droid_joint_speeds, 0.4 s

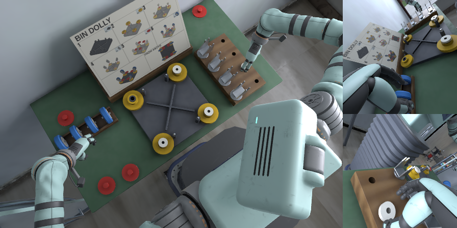R joints 39 82 -59 95 147 -83 -82, 349 -361 77, 0 1 -100, -38 92 1, 53, tips 12 6 104, 20 72 105, 6 73 105. L joints 3 89 -6 113 126 -61 -23, 383 362 190, 0 -1 -100, -57 82 0, 36, tips 13 -15 104, 20 -64 105, 6 -64 105. Torso joints 294. Base. Camera 125 196 1089, 22 -15 -96, -57 -82 0

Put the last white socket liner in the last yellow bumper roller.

[-0.04, -0.11, -0.02, -0.10, -0.09, 0.04, -0.02, 0.45, 0.001, 0.017, 0.000, 0.000, -0.017, 0.000, 0.000, -0.015, 0.000, 0.00, 0.00, 0.00, 0.00, 0.00, 0.00, 0.00, 0.55, 0.000, 0.000, 0.000, 0.000, 0.000, 0.000, 0.000, 0.000, 0.000, 0.000, 0.000, 0.000, 0.000]
